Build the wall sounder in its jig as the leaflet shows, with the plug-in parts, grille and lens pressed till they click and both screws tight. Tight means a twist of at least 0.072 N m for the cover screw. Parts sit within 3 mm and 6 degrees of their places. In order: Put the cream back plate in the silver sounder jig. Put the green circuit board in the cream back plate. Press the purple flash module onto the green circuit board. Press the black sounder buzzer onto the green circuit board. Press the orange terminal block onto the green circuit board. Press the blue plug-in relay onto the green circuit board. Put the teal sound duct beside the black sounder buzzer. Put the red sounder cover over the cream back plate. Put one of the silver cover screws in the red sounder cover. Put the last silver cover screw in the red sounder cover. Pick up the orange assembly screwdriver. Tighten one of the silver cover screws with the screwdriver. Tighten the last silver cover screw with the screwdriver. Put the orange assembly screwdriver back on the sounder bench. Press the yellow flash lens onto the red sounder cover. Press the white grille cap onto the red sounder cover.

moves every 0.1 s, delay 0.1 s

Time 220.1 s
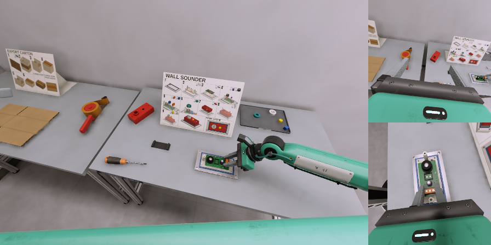C549 R550663326441579514522499598027e653595263 L385557318521550584597503474110e355612235 E498549

R500503499
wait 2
R500507499
R500510499
R500510499
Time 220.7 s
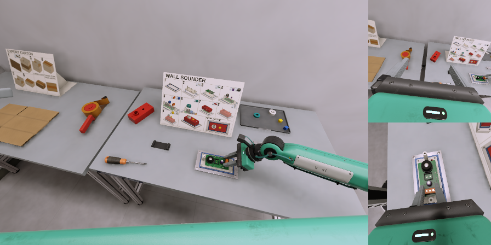C549 R550663326440579514522499598027e653595264 L385557318521550584597503474110e355613235 E498549

hold
hold
R500506499
R500503499
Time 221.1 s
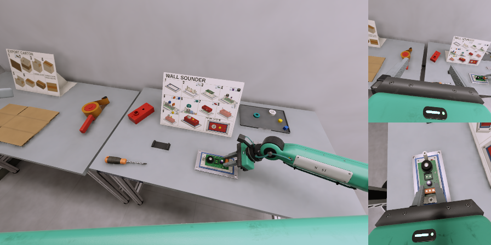C549 R550663327440579514522499598027e653595264 L385557319521550584597503474110e355613236 E498549

R500500499
R500497499
hold
R500497499
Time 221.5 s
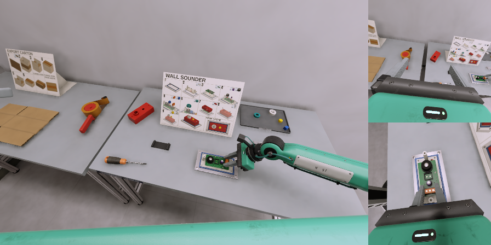C549 R550663326441579514522499598027e653595263 L385557318521550584597503474110e355612235 E498549

hold
hold
R500501499
R500503499500500500512
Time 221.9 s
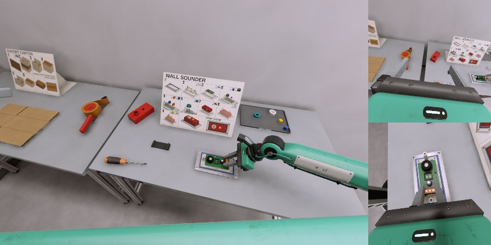C549 R549662326441579514522499598027e653595263 L385556318521550584597503474110e355612235 E498549

hold
hold
hold
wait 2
R501491499500501500500
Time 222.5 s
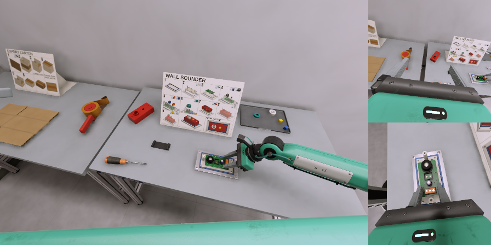C549 R549663326441579514522499598039e653595263 L385557318521550584597503474110e355612235 E498549

R503483501
R516479508500504501500
R531480516500508502500
R542486523501510503500
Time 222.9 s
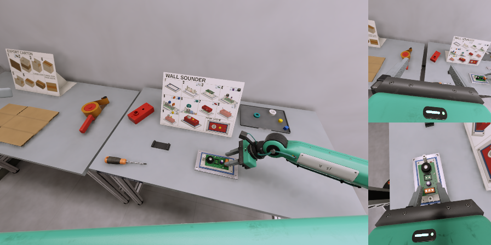C549 R552657327441579515525499597039e655592262 L385557318521550584597503474110e355612235 E498549

R546493525501511503500
R547498526501511502500
R547500526501512502500
R548500526502513503500
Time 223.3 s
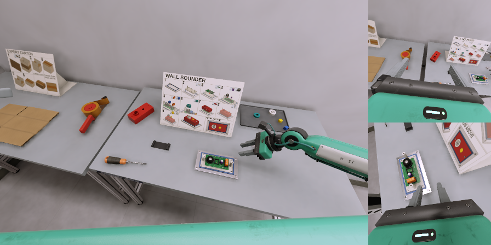C549 R570654338441577525539500592039e659583256 L385557318521550584597503474110e355612235 E498549

R548500526502513503500
R548502526502513502500
R548502526502513502500
R547503526502513502500
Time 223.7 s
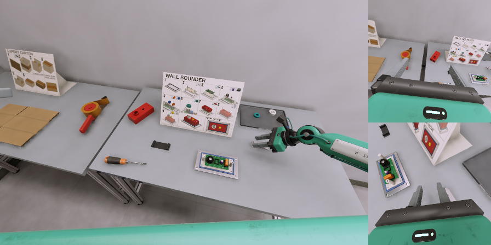C549 R590654349444573538555500583039e661579252 L385557318521550584597503474110e355612235 E498549

R548504526502513502500
R547505525502513502500
R548505525503513502500e498505505
R548506525503513502500
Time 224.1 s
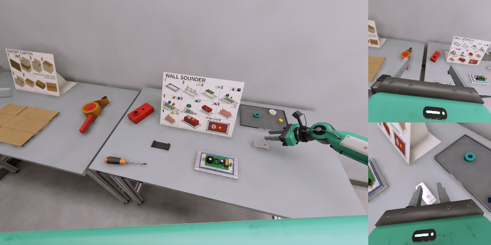C549 R610655361449570550570500571039e661579251 L385557318521550584597503474110e355612235 E498549

R548507526503512501500
R547508525502512501500
R547507525502511501500
R543506523502510501500
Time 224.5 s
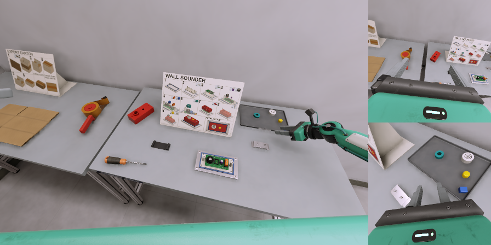C549 R630659372457567560581500558039e659584254 L385557318521550584597503474110e355613235 E498549

R537505519502508500500
R527504514502506500500
R517502509501504500500
R508500504
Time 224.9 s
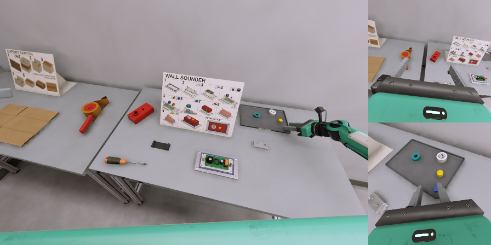C549 R646661381463565567588500548039e656591258 L385557318521550584597503474110e355613235 E498549

hold
R500499499
hold
hold
hold
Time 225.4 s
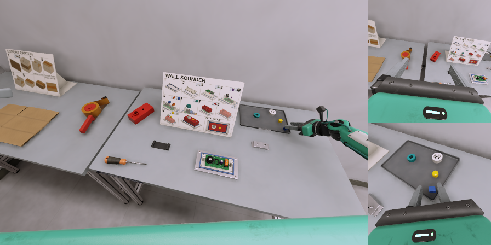C549 R648662382464565567588500547039e656591259 L385557318521550584597503474110e355613235 E498549

hold
R499498499
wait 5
R499499499
hold
hold
hold
R500506504501501500493
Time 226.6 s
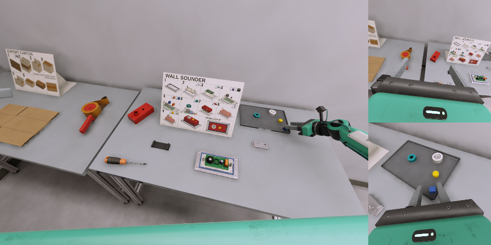C549 R648662382464565567588500547039e656591259 L385557318521550584597503474110e355613235 E498549

R500512508501502500500
R500515507
R500512502
R500507499
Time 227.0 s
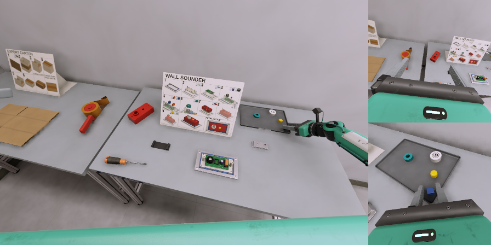C549 R648667385465564568589500545032e653595262 L385557318521550584597503474110e355613235 E498549

hold
hold
R499499499501500500468
hold
